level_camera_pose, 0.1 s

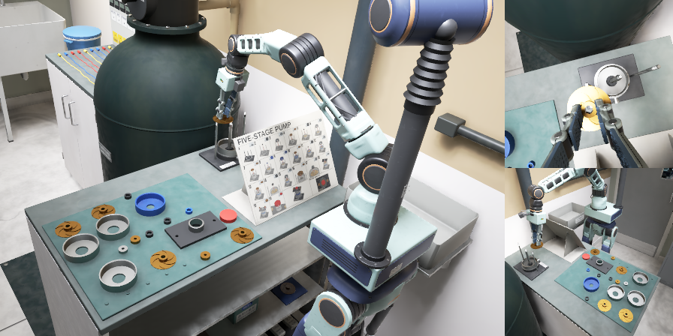R -44 733 1481, -16 97 17, 75 0 66, 23. Base. Camera 974, 5 55 84, 100 -8 0
R489683620484597517575500566023 B500500500

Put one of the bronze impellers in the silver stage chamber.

R494682632485597518576500564013
